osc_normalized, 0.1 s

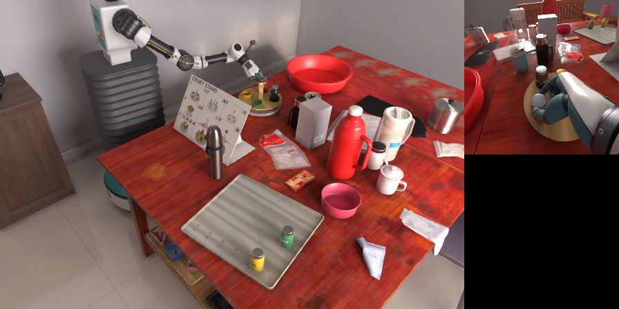R 668 -405 133, 61 -19 -77, -30 -95 -1, 19, tips 16 23 124, 15 70 125, 7 45 63, -10 43 56, -22 42 50. Base. Camera -482 -1900 1124, 41 65 -64, 85 -53 0

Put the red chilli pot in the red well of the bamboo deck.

[0.000, 0.000, 0.000, 0.000, 0.000, 0.000, 0.91, -0.012, -0.057, 0.019, -0.007, 0.052, 0.016, 0.000, 0.000, 0.000, 0.000, 0.000, 0.000, 0.000, 0.000, 0.000, 0.000, 0.000, 0.000]
